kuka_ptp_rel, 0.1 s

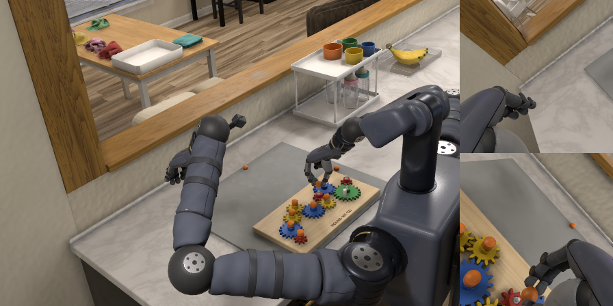R joints 94 81 -96 135 -120 64 -126, 442 -279 95, 0 0 -100, 99 14 0, 12, tips 16 34 124, 24 61 125, 6 60 125, -10 43 56, -22 42 51. L joints 104 42 -68 104 77 -95 51, 540 159 320, 0 0 -100, -99 13 0, 96, tips 15 12 123, 21 -106 124, 4 -106 125, -13 -107 122, -28 -104 102. Torso joints 719. Base. Camera -274 998 1109, 55 -66 -52, -80 -59 -10

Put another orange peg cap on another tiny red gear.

R: PTP_REL {A1 -0.30, A2 0.05, A3 -0.15, A4 0.01, A5 -0.41, A6 -0.26, A7 0.12}
R: GRIP(0.0)
